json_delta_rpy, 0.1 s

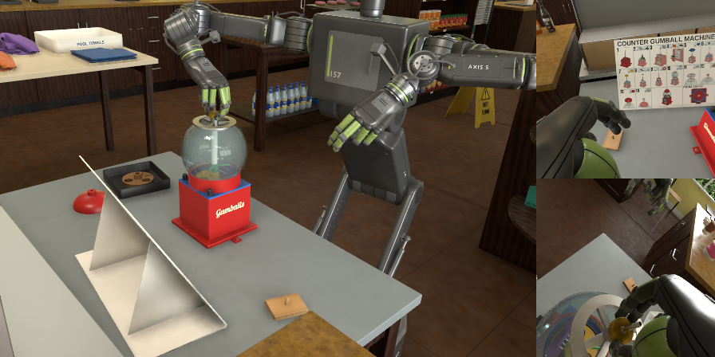R 436 -201 335, 0 0 -100, 6 100 0, 22, tips 15 29 124, 24 66 125, 6 66 125, -10 40 62, -21 39 56. L 380 146 341, -1 -51 -86, -100 0 1, 70, tips 15 -5 125, 24 -89 125, 6 -89 125, -10 -41 66, -21 -39 60. Base. Camera 1319 617 722, -73 -53 -43, -60 80 5

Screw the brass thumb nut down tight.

{"right": {"position": {"x": -0.3, "y": 0.4, "z": 0.5}, "rotation": {"roll": 0.1, "pitch": 0.0, "yaw": -9.1}, "grip": 0.07, "ring": {"ring_x": 0.0, "ring_y": 0.0, "ring_z": -1.3}}, "left": {"grip": 0.72}}
